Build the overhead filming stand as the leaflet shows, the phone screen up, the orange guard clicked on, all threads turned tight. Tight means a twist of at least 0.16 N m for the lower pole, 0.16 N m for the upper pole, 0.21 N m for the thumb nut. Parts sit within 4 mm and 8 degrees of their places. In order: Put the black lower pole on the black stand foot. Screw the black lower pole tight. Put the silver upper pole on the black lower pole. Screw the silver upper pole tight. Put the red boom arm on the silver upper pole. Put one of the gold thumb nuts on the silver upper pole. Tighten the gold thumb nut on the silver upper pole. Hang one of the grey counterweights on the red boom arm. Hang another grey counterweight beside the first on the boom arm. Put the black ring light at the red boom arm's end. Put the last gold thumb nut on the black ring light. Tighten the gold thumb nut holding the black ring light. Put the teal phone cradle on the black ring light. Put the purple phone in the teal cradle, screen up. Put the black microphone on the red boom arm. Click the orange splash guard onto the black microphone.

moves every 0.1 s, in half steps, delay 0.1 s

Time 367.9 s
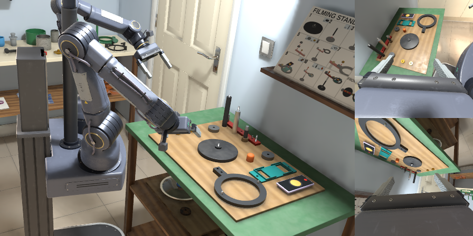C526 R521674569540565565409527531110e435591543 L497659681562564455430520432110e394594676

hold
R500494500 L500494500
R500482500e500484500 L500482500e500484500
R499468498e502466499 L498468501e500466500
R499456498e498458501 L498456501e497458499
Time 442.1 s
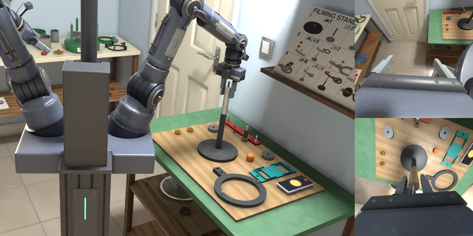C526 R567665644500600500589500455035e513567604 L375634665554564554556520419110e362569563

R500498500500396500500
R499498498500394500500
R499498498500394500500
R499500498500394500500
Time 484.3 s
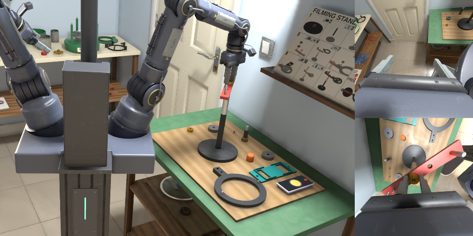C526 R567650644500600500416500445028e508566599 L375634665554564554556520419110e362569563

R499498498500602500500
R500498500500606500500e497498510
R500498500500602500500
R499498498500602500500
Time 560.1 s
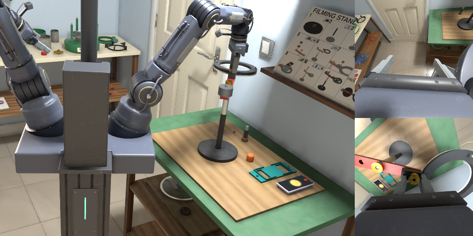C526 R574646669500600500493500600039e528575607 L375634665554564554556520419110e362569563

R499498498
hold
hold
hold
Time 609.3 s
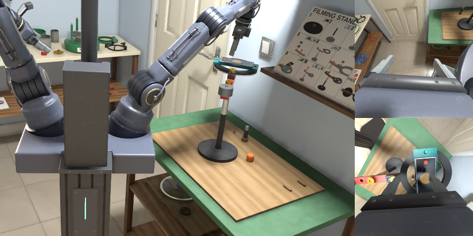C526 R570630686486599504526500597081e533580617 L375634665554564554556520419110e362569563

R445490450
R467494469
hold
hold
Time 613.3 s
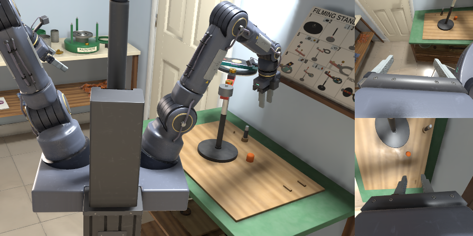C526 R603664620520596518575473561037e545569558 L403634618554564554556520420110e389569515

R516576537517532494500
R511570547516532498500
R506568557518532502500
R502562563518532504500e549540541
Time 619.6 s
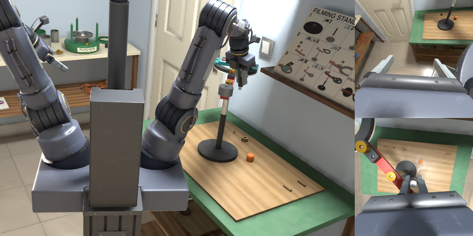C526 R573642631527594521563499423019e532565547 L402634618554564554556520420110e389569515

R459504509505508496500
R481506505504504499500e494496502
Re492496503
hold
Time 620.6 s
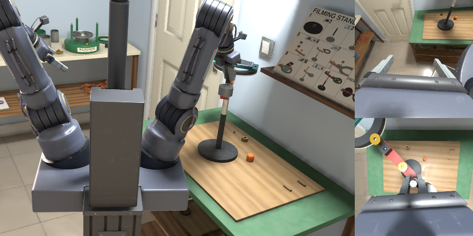C526 R565642633530593522559500420019e531564547 L402634618554564554556520420110e389568515

hold
R499500498
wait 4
R500502500
R500506500
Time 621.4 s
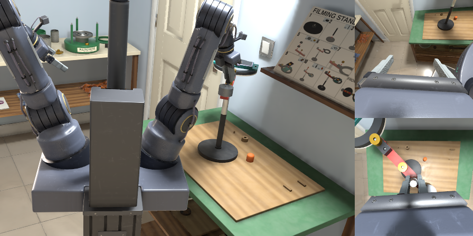C526 R565642633530593522559500420019e531564547 L402634618554564554556520420110e389568515

R500508500
R501508497
R501508497
R499506498
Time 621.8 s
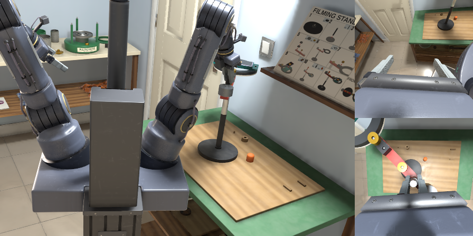C526 R565644633530593522560500420019e532564547 L402634618554564554556520420110e389568515

R499506498
R500506500
R500506500
R499508498
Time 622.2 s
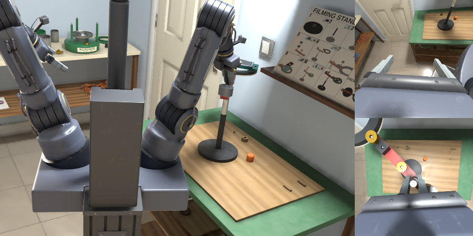C526 R565646633530593522560500420019e532564548 L402634618554564554556520420110e389568515

R499510498
R501512497
R501510497
R499508498
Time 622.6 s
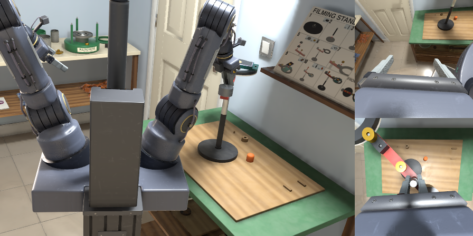C526 R565649633530593522559500420019e533565549 L402634618554564554556520420110e389568515

hold
hold
hold
R500500500500500500512
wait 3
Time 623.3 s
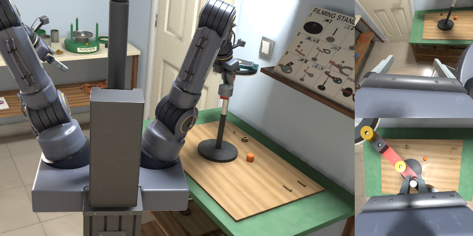C526 R565649633530593522560500420019e533565549 L402634618554564554556520420110e389568515

hold
hold
hold
hold
R496470495
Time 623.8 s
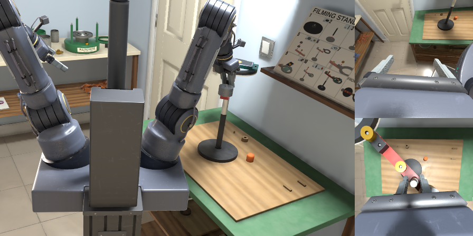C526 R565649633530593522560500420031e533565549 L402634618554564554556520420110e389568515

R495440491500500500518
R502420493
R518420498501498502500
R553452506501498504500
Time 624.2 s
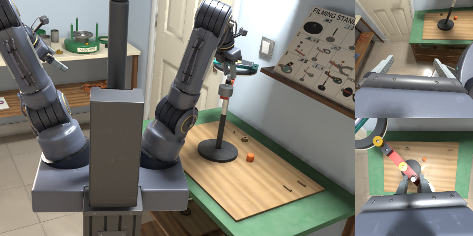C526 R566634632529593523560501420035e529564545 L402634618554564554556520420110e389568515

R585490511501498504500
R596526505500498504500
R588550495499498503500
R579568488497498503500
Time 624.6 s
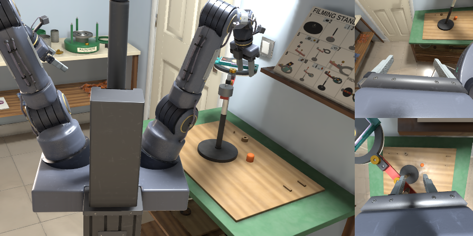C526 R585638633526594523561502421049e536565552 L403634618554564554556520420110e389568515

R566576482494498502500
R558586479494498502500
R549590478492498503500
R541594478491498503500
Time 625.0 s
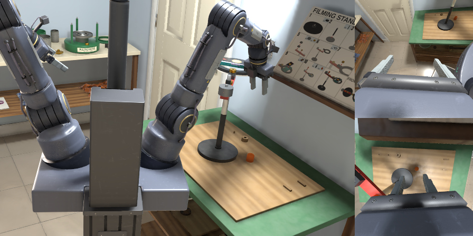C526 R600659629523596518563500422049e544569560 L403634618554564554556520420110e389568515

R532596482492498503500
R524600485492500503500
R515602488492500503500
R504602492495498504500e550538533
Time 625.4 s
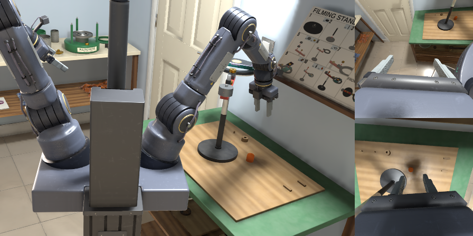C526 R604679627520597513563497422049e555575569 L403634618554564554556520420110e389568515

R495600498497498503500
R488600502499498503500
R484598508
R483594511503498501500
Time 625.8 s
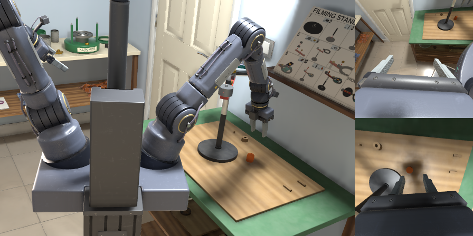C526 R602702627518598511564497424049e564585578 L403634618554564554556520420110e389568515

R484586510504498500500
R490566508504498500500
R494548507
R498524505503500501500
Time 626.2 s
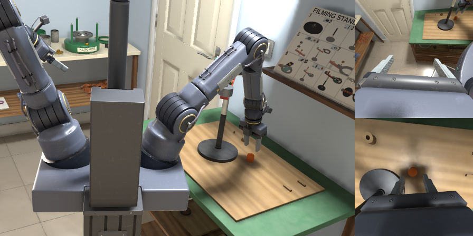C526 R600717630517598514565499424049e569594586 L403634618554564554556520420110e389568515

R498506501
hold
hold
R499498498
hold
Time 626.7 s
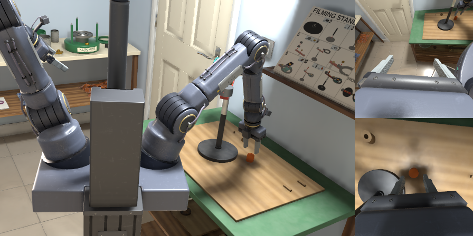C526 R600719630516598514565500424049e570594586 L403634618554564554556520420110e389568515

R502510499
R503530501
R503544503499498498500
R507546506
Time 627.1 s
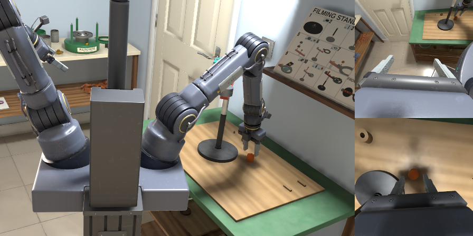C526 R601725630517598514566500425049e571599589 L403634618554564554556520420110e389568515

R506538504
R503526501
R500512500
R500502500
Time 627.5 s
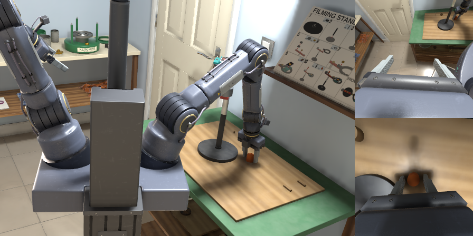C526 R602731631517598514566500425049e573604593 L403634618554564554556520420110e389568515

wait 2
R499498498500500500460
R499500498500500500460
R499500498500500500460
hold
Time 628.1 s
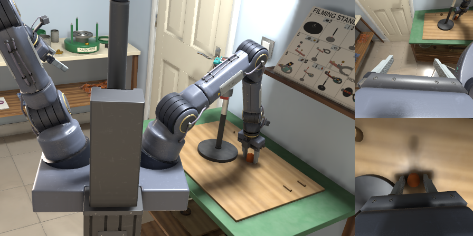C526 R602731631517598514566499425044e573604593 L403634618554564554556520420110e389568515

R499498498500500500460
R499498498500500500469
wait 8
R497496499
hold
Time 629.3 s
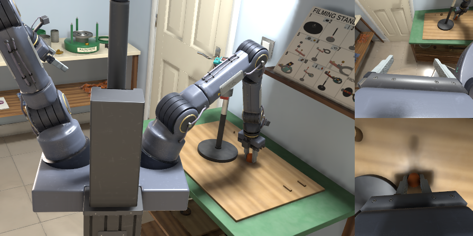C526 R602731631517598514566499425030e573604593 L403634618554564554556520420110e389568515

hold
hold
R499478498
R499452496500498500500
R498424494496494500500e487452458
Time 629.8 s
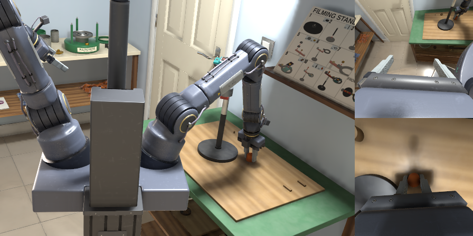C526 R602728631517598514566499425030e572600590 L403634618554564554556520420110e389568515

R498404494494490500500
R497392492494490500500
R495390491494490500500
R493388492496490500500
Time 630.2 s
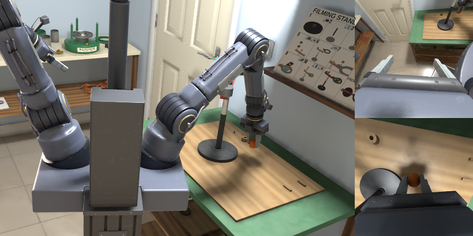C526 R601707630516598511571496430030e566587579 L403634618554564554556520419110e389569515

R490386491497490499500
R488386492499490498500
R485390495500490500500
R478390498502492499500
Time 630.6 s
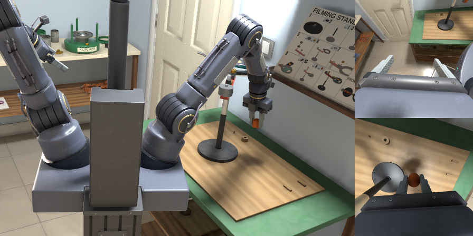C526 R599682629517598511576494436030e555576568 L403634618554564554556520420110e389569515

R474390499504492499500
R466392500504494500500
R462396501504494500500
R457398505504494500500
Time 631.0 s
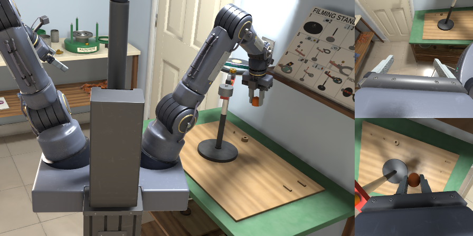C526 R593658629516598515580496440030e543568559 L403634618554564554556520420110e389569515

R450398508503494501500
R441404509503496501500
R434414512503496501500
R425434517501496504500
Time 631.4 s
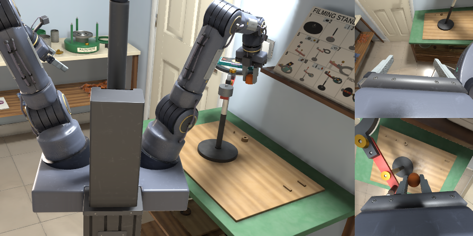C526 R581636631515597518582498443030e535565551 L403634618554564554556520420110e389569515

R424454519
R442488515499498503500
R465518509
R484520504
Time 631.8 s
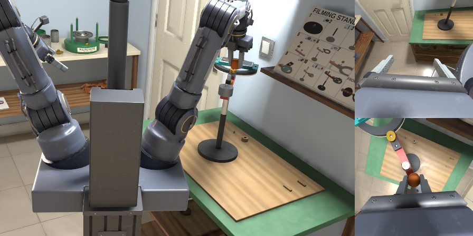C526 R567630634513598518583499445030e535565550 L402634618554564554556520420110e389569515

hold
hold
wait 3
R502500499
hold
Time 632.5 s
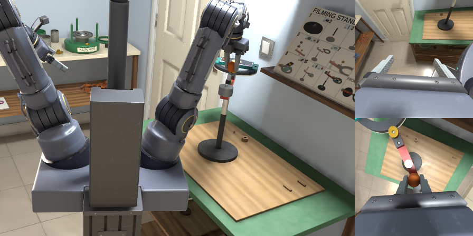C526 R566631634513598518583499445030e535565550 L402634618554564554556520420110e389569515

hold
hold
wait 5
R495504493
R492508490
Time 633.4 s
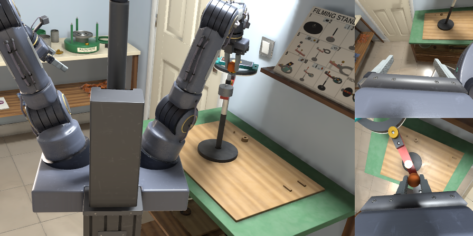C526 R565632634513598518583499445030e534565550 L403634618554564554556520420110e389569515

R491508488e485496495
R493508488501498502500
R497508491
R499506496
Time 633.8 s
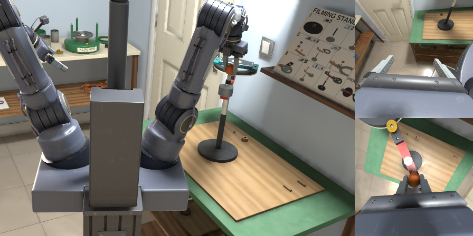C526 R564634632512598518584500445030e532565548 L402634618554564554556520420110e389569515

R500508500
R500508500
R499508498
R499508498
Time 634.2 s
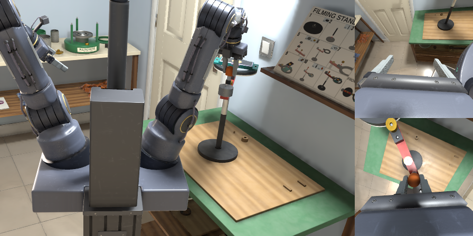C526 R564636632512598518584500446030e532565549 L402634618554564554556520420110e389569515

R499510498
R499514498
R501514497
R501510497
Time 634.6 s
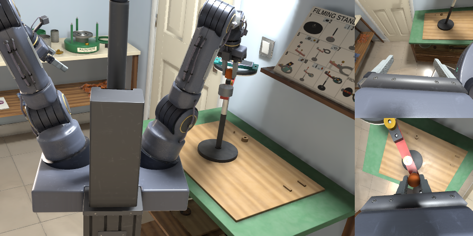C526 R564639632512598518584500446030e533565549 L402634618554564554556520420110e389569515

hold
hold
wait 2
R500504500
R500508500
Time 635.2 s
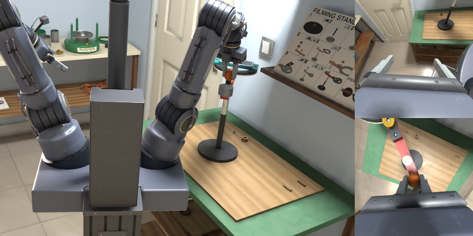C526 R564640632512598518584500446030e533565549 L402634618554564554556520420110e389569515

R499510498
R499512498
R499518498
R499522498
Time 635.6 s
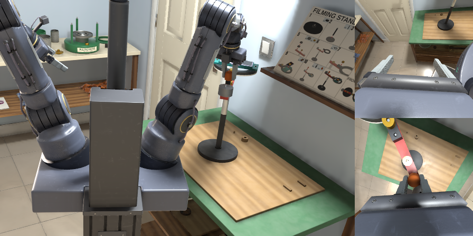C526 R564640632513597519584500445030e533565549 L402634617554564554556520420110e389569515

R500526500
R502530499
R499530498
hold
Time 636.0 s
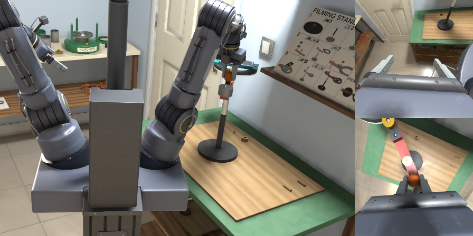C526 R564641632513597519584500445030e533565549 L402634617554564554556520420110e389569515

hold
R502518499
R500508500
R500500500
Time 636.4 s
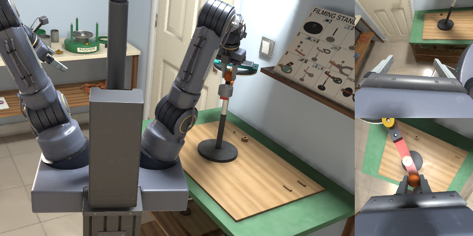C526 R564641632513597519584500445030e533565549 L402635617554564554556520420110e389569515

R499494498
R499490498
R499488498
hold
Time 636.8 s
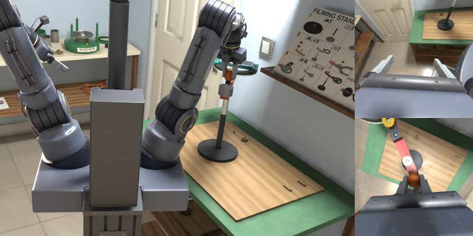C526 R564640632512598518584500446030e533565549 L402634618554564554556520420110e389569515

hold
hold
R499502498
R499506498
R499508498
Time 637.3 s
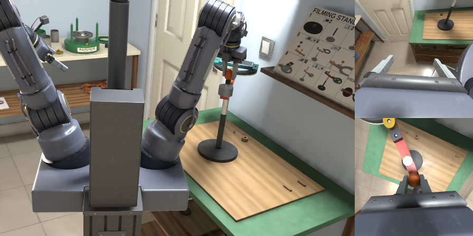C526 R564639632512598518584500446030e533565549 L402634618554564554556520420110e389569515

hold
R499502498
hold
hold
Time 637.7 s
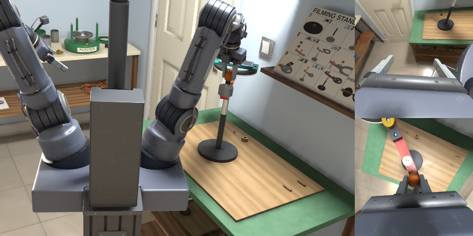C526 R564641632512598518584500445030e533565549 L402634618554564554556520420110e389569515

hold
R499498498500500500512
hold
hold
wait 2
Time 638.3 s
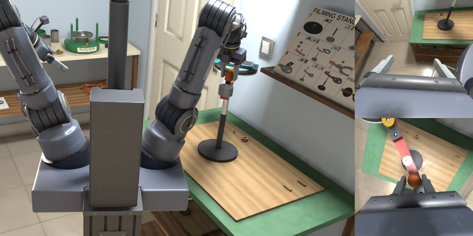C526 R564640632512598518584500446042e533565549 L402634618554564554556520420110e389569515

hold
R499476496
R497448492500500500540
R490426484504500499540
R485420476505500496540
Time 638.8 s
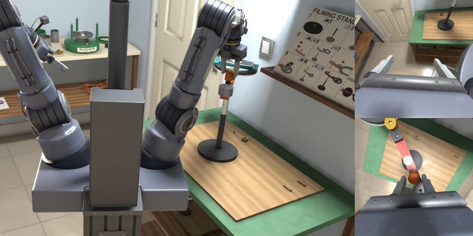C526 R563633631512598518584500445045e530564546 L403634618554564554556520420110e389569515

R477418466505500496540
R471424457504500499540
R469428452502500499529e453500460
R470434453
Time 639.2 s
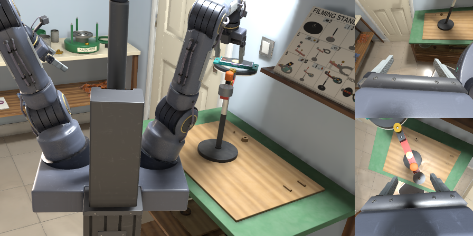C526 R558616623514596522584500446103e521564536 L402634618554564554556520420110e389569515

R476446464502502499500
R484462474
R493478486500500500500
hold
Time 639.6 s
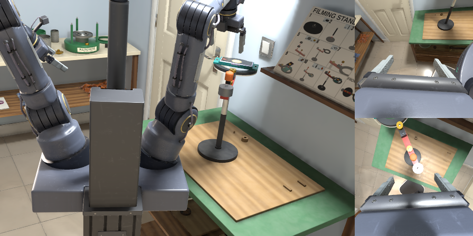C526 R553605616515596523583500445110e516565532 L402634618554564554556520420110e389569515

hold
hold
R501500497
hold
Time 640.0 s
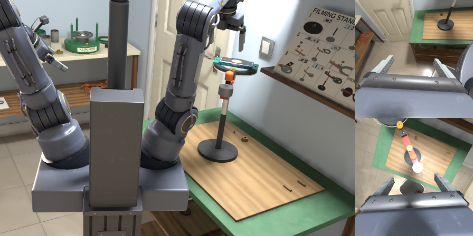C526 R553605616515596523584500445110e516565532 L402634618554564554556520420110e389569515

hold
hold
R500500500
hold
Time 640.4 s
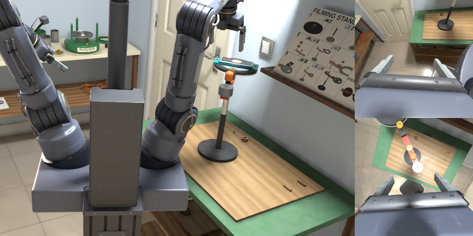C526 R553605616515596523584500445110e516565532 L402634618554564554556520420110e389569515

hold
hold
hold
hold
